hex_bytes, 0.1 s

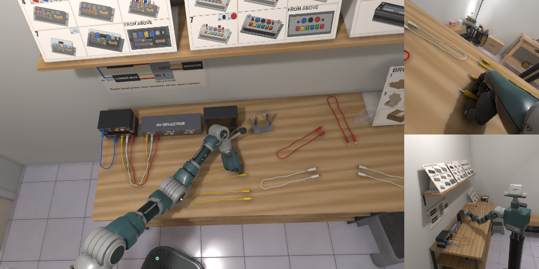R 51 1280 418, 23 97 4, 25 -2 -97, 11, tips 17 28 106, 18 66 108, 6 43 74, -10 40 66, -22 39 59. Base. Camera 1276, -9 91 42, 100 10 0

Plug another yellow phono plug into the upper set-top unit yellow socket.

7FD801806800800800EAF8018217FF80A7DF7F8800800800800800800800800800800800800
